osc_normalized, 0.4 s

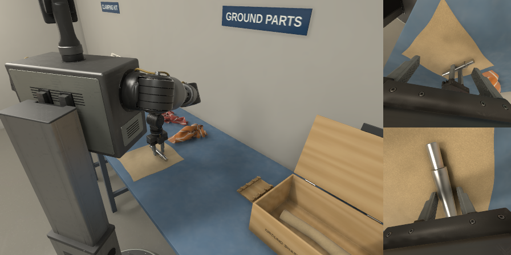R 463 -24 19, 0 0 -100, 85 -53 0, 40. L 398 132 129, 0 -43 -90, 100 -1 0, 110. Base. Camera -505 -580 803, 82 30 -49, 34 -94 -1

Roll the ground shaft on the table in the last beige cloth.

[-0.004, -0.001, 0.059, 0.000, 0.000, 0.000, 0.19, 0.000, 0.000, 0.000, 0.000, 0.000, 0.000, -1.00, 0.000, 0.000, 0.000]
